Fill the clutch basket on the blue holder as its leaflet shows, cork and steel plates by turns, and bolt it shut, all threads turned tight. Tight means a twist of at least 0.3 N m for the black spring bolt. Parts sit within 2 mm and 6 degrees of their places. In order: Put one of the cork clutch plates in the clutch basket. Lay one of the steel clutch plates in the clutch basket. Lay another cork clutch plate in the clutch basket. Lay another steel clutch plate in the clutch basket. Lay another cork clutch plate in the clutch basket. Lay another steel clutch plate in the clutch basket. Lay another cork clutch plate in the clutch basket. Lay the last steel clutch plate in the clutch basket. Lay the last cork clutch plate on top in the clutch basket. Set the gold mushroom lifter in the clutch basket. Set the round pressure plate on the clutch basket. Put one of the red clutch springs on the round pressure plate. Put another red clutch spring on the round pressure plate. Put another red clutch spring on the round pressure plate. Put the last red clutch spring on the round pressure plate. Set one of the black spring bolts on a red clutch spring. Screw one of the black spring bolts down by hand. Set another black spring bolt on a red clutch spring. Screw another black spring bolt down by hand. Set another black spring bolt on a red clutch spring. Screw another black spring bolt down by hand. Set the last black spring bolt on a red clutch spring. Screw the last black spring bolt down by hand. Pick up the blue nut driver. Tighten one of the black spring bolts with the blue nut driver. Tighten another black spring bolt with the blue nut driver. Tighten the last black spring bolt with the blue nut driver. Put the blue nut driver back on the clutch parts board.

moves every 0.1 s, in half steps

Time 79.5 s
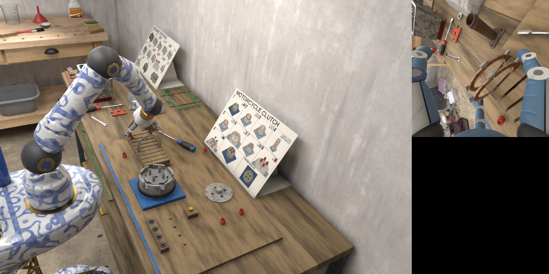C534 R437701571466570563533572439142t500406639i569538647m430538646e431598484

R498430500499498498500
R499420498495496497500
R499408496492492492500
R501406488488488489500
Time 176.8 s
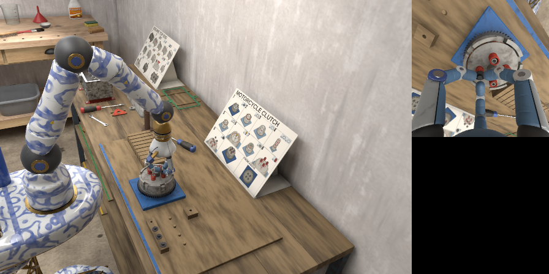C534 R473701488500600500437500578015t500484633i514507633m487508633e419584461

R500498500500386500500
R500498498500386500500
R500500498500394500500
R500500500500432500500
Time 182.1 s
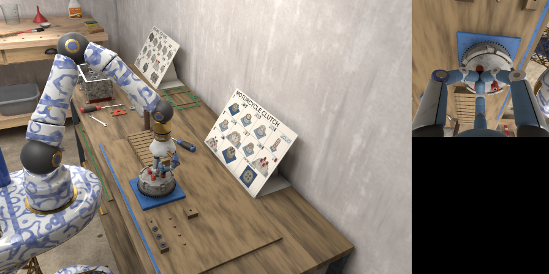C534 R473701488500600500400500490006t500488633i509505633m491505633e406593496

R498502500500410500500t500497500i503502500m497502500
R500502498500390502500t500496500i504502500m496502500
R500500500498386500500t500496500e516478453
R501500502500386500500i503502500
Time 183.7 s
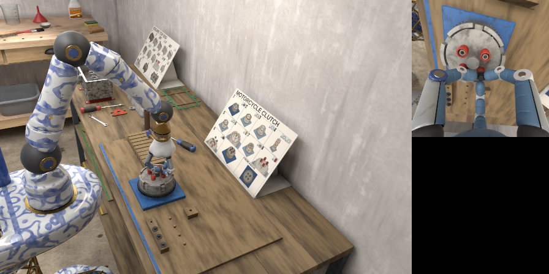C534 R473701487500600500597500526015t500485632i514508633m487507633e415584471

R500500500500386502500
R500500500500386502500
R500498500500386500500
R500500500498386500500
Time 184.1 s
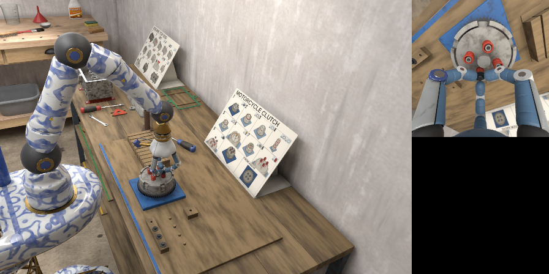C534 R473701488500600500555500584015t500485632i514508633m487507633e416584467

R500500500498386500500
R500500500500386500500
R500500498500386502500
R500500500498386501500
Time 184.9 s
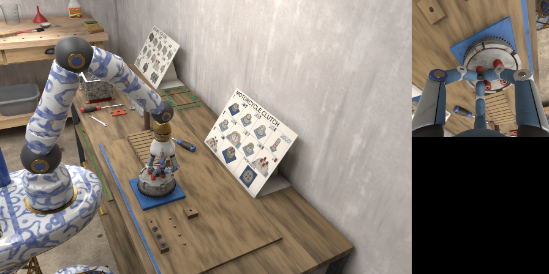C534 R473701488500600500407500536015t500485632i514508633m487507633e419584461

R500500500500394500500
R500500498500432500500
R500500500500474500500
hold
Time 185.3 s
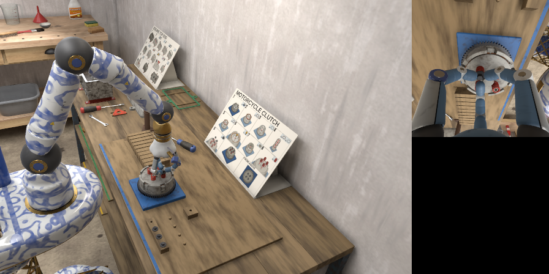C534 R473702488500600500400500496015t500485632i514508633m487507633e420584459

hold
Rt500503500i497498500m503498500
Rt500505500i495497500m505497500
hold
Rt500505500i495497499m505497499
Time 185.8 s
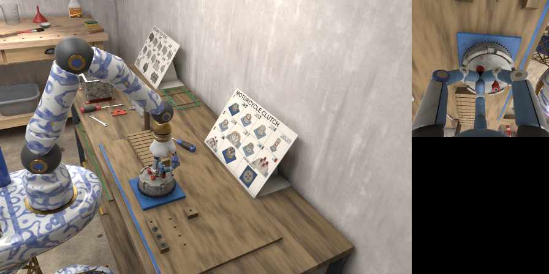C534 R473701488500600500400500496006t500489633i510506633m491505633e419584459

Rt500499500i495497500m505497500
Rt500503498i496497497m504498497
R500500500500508500500t500504497i495497496m505497496
R500502500500546500500
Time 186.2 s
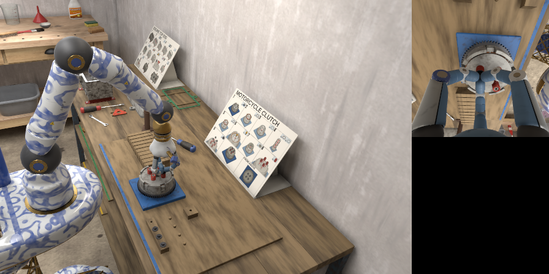C534 R473701488500600500400500498004t500489633i509505633m492504633e419584459

R500502500500588500500
R500502498500610500500t500504497i495497496m505497496
R500500498500616500500t500505497i494497495m506496495
R499500498500616500500
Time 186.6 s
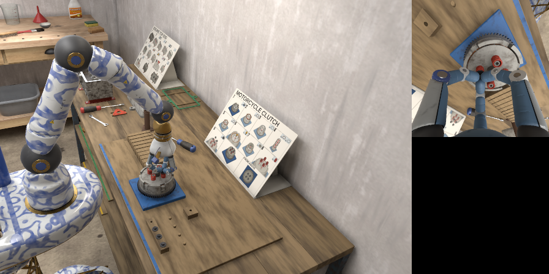C534 R473701488500600500423500564004t500489633i509505633m492505633e418584462

R499500498502616500500t500506496i493496494m508495494
R499502498502616500500
R498502500500616500500i492495493m509494492
R498500500500614500500t500507495i491494493m510494492
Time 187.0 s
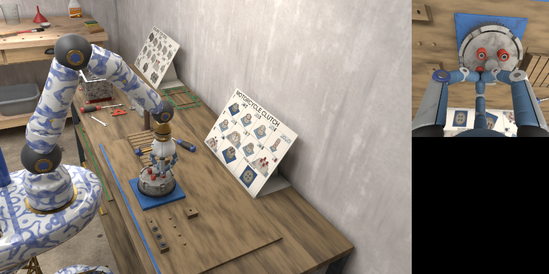C534 R473701488500600500508500600004t500489632i508505633m491505633e417584465

R498500500500614500500
R498502500500614500500t500508495i490494492m511493491
R498502500502616500500t500508494i489493491m512492490
R496502499502616500500
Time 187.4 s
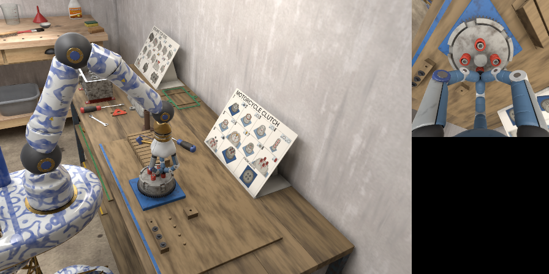C534 R474701488500600500579500561004t500489632i508505633m491505633e416584468

R496502499500614500500t500509493i488492489m513492488e490502522
R496502499500614500500
R496502499500616500500t500510493i487492488m514491487
R496500499500616500500i486491488m515490487
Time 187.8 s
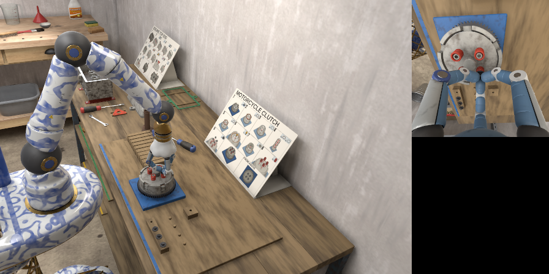C534 R474701487500600500600500492004t500490632i509505633m492505633e414585472

R496500501500614500500t500511492i485491487m516490486
R496502501500614498500
R498502501500616498500t500512491i484490485m517489484
R498502501502616500500
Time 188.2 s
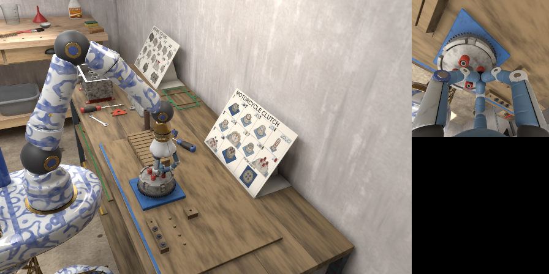C534 R473701487500600500561500421004t500490632i509506633m492505633e413585476

R498502501502614500500t500513490i483489484m518488482
R498502501500614500500e487508534
R498502501500616500500t500514489i482489482m519487481
R498502501500616500500
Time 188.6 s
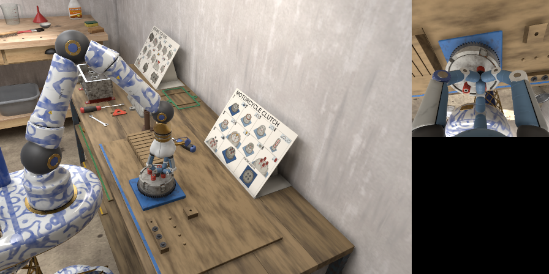C534 R473701487500600500472500404004t500490632i509505633m492505633e411587482

R496502501500614500500t500515488i480488481m520487479
R496502501500614500500
R496502501500616500500
R498502501500616500500
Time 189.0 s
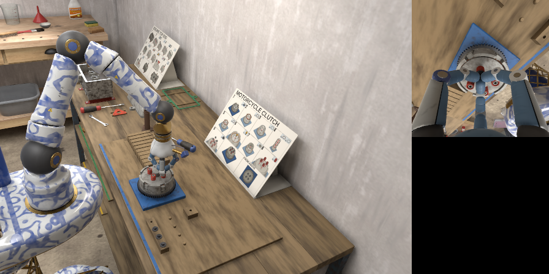C534 R474701487500600500410500456004t500490632i509505633m492505633e408590489

R496502501500608500500e484528554
R496502501500570500500
hold
hold
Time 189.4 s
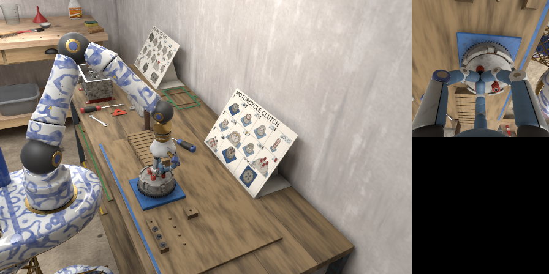C534 R474701487501600500400501496004t500489633i509505633m492505633e406593496

R498502500
hold
Rt500512491i484491486m516489485
Rt500504497i494497496m506496496e498506508
Rt500499500i501500500m499500500
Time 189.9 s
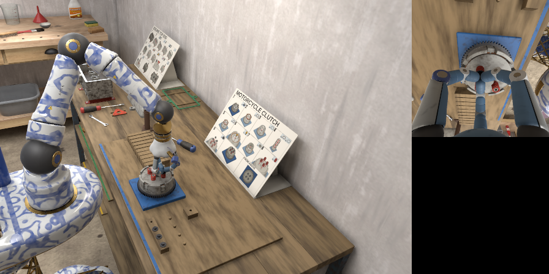C534 R473701487500600500400500496004t500489633i509505633m492505633e406594497

Rt500498500i501501500m499501500
Rt500498500i502502500m498502500
R498500500t500497500i503502500m497502500
Rt500494500i505503500m494504500
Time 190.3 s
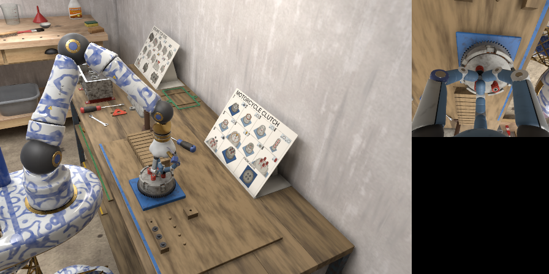C534 R473702487500600500400500496010t500486632i511506633m490506633e406594497

Rt500490500i508504500m491505500
Rt500493500m493504500
hold
hold
Rt500501500m499500500
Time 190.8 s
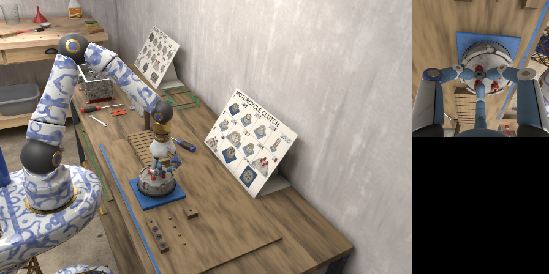C534 R473702487500600500400500496026t500478632i518510633m482511633e406594497

R500496498t500501500e496504507
R500478494500494500500e489500503
R498464483500484500500e487488486
R498470452500456500500
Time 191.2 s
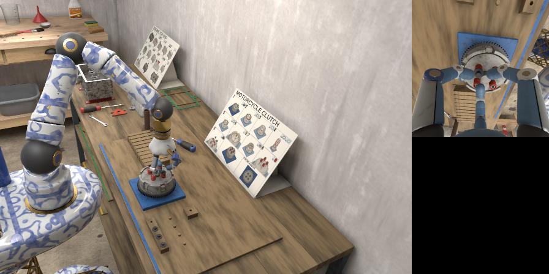C534 R473698486500600500400500491026t500479632i518510633m482511633e404593497

R499488423500430502500
R501498409500416502500e525462420
R499500407498414500500e523466417
R499498407498412500500
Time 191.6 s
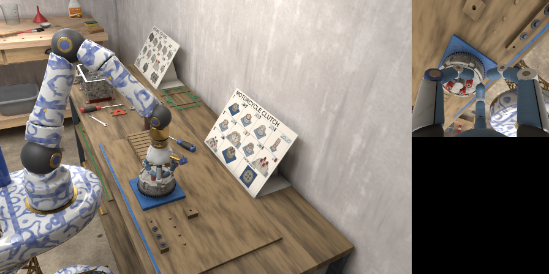C534 R473696468500600500421500439026t500479632i518510633m482511633e408586481

R499498409498412500500
R501500409500414500500
R498502411500414500500
R497512417498414500500
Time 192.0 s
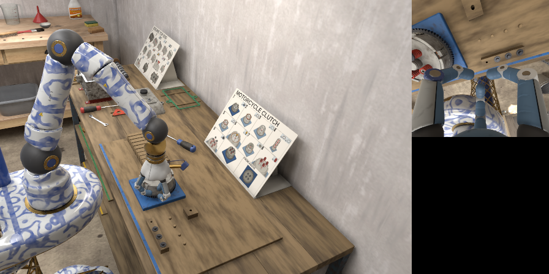C534 R472696449500600501472501404026t500479632i518510633m482511633e412583468

R498528427498414500500
R501556449498420501500
R501580471498428501500
R501580490500442500500
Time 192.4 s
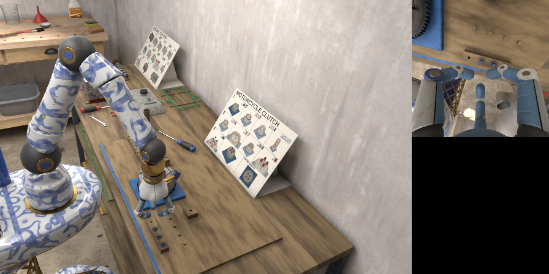C534 R472707438499600500530500404026t500479632i518510633m482511633e422586464

R499562498500460498500
R500534500500478498500
hold
hold
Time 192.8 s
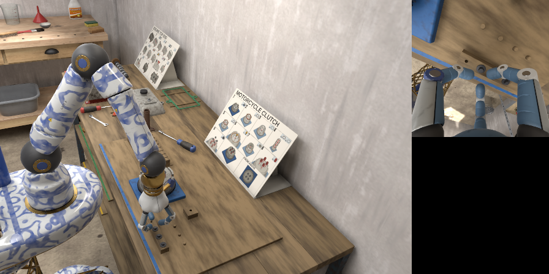C534 R472716438500600500548500412026t500479632i518510633m482511633e429589462

hold
R502512500
R504524501
R502528500
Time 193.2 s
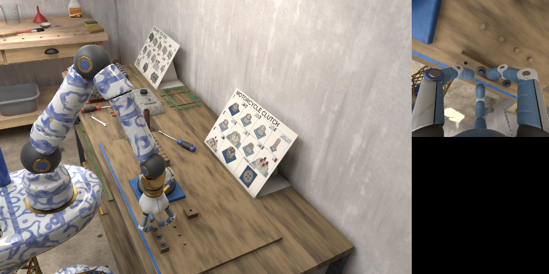C534 R472718438500600500547500412026t500479632i518510633m482511633e431590462

R502524500
R500514500
hold
hold
Rt500503500i497499500m503498500
